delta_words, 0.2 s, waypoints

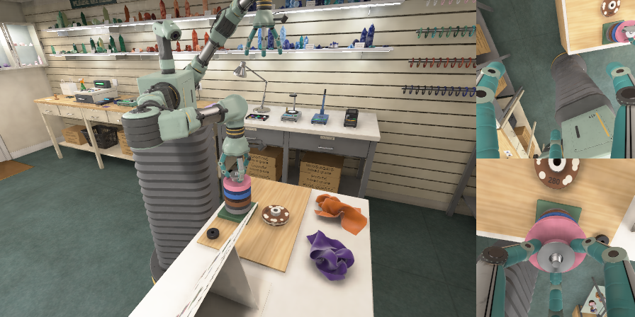R -18 429 743, 0 100 0, -69 0 -72, 47, tips 0 -31 146, 27 16 146, -27 16 146. L 104 47 1089, 0 100 0, -8 0 -100, 142, tips 0 82 147, 71 -41 147, -71 -41 147. Base. Camera 604, -1 44 90, 100 3 0

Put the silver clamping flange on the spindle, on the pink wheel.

R up 2 close 14t500500499i499499500m501499500 L right 0 tipaway 0
